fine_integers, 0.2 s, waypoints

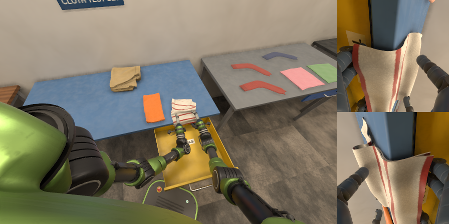R 673 31 792, 71 60 -37, -32 -21 -93, 76, tips 0 -47 146, 12 47 147, -12 46 147. L 601 138 792, 82 42 -38, 32 21 93, 76, tips 0 46 146, 12 -47 147, -12 -47 147. Base. Head 20 55. Camera 102 25 1633, 54 20 -82, 34 -94 0
67319,3124,79153,-17879,8829,-5396,7612,0,-4662,14568,1152,4713,14694,-1152,4607,14664,60066,13836,79233,11078,19021,12487,7583,0,4633,14581,1151,-4660,14677,-1152,-4660,14682,0,0,0,3490,9590

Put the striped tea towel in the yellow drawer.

67215,3056,79581,-17871,8835,-5390,7489,0,-4707,14570,1152,4572,14695,-1151,4568,14665,59965,13765,79664,11026,18952,12540,7368,0,4622,14528,1152,-4576,14676,-1151,-4574,14680,-6,-8,1,3487,9593
